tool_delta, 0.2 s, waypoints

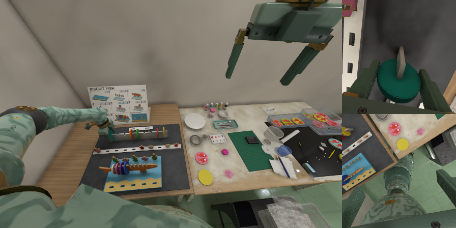R 200 126 249, 0 100 0, 96 0 -26, 110. L -400 652 432, 0 100 0, -8 0 100, 58. Base. Camera 720, 0 71 70, 100 0 0

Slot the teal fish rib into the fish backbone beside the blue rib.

R500500500 L500499500500500500497 B500500500
